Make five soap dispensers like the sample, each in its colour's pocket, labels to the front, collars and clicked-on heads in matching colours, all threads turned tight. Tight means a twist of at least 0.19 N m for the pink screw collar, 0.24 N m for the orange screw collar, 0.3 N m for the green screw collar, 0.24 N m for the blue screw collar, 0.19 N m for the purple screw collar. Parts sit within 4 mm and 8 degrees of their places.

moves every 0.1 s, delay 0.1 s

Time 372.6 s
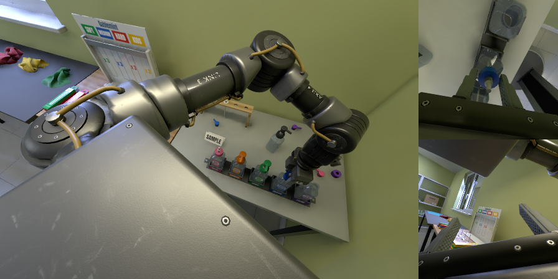C557 R485611281447450568583453530110e532641171 L576648302500600500481500402041e532553335 E543556

L500501499500434500500
L500499501500436500500e501497500
L500499500500446500500e502498499
L500499500500460500484
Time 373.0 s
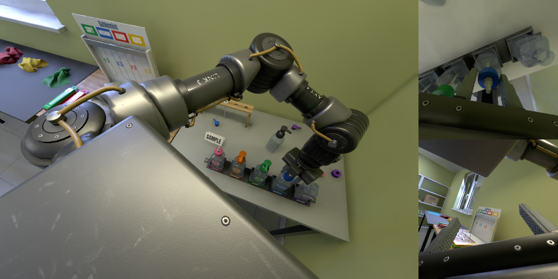C557 R485610281447450568583453530110e532641171 L576648302500600500561500421041e532554336 E543556

L500500499500477500500
hold
L500501500500498500500
L500501500500503500500
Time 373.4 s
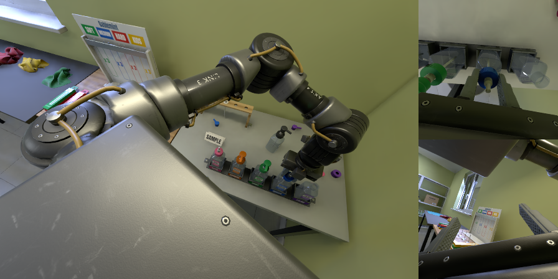C557 R485611281447450568583453530110e532641171 L576648303500600500586500449033e532554336 E543556

L500501500500519500500
L500501500500539500500
L500501500500555500500
L500501500500563500500
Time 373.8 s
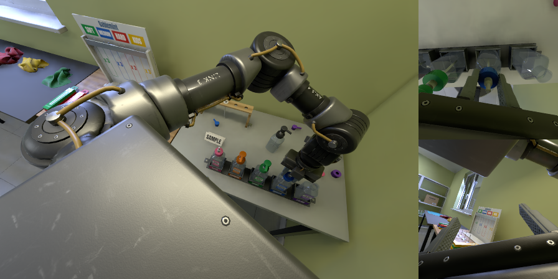C557 R485611281447450568583453529110e532641171 L576648303500600500573500432033e532552335 E543556

L500501500500566500500e505482492
L500501500500567500500
L500501500500566500500
L499501501500565500500
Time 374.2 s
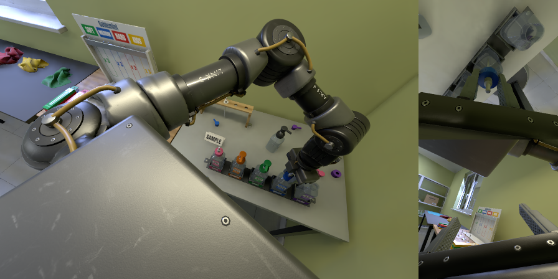C557 R485611281447450568583453530110e532641171 L576648302500600500499500400033e534546333 E543556

L499501501500557500500
L499501501500547500500e502496496
L500501501500533501500
L500501501500523501500
